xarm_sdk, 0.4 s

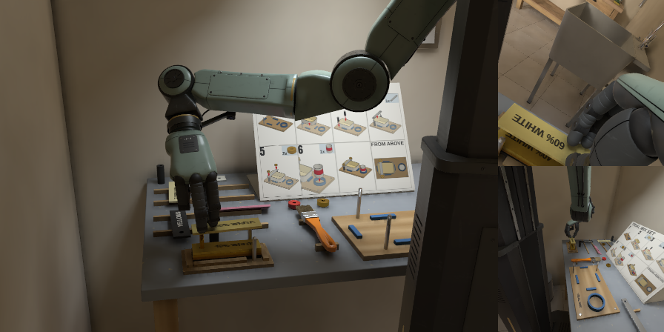R 2 476 92, -3 -9 -100, -95 -30 6, 12, tips 19 40 148, 30 65 148, 8 77 152, -14 51 67. Base. Camera -764 297 472, 93 12 -33, 13 -99 1
arm.set_servo_cartesian([2.4, 476.1, 91.5, 176.8, -4.4, -72.4])
arm.set_gripper_position(89)
arm.move_thumb(18.8, 39.8, 148.2)
arm.move_index(29.9, 65.3, 148.0)
arm.move_middle(7.8, 76.6, 151.6)
arm.move_ring(-13.5, 51.5, 67.3)
base.move(0.0, 0.0, 0.0)

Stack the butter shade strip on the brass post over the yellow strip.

arm.set_servo_cartesian([2.4, 476.7, 85.5, 176.7, -4.4, -72.4])
arm.set_gripper_position(0)
arm.move_thumb(20.2, 50.8, 145.1)
arm.move_index(29.9, 65.1, 147.9)
arm.move_middle(7.4, 67.2, 147.9)
arm.move_ring(-13.5, 50.7, 67.9)
base.move(-0.2, 0.0, 0.0)
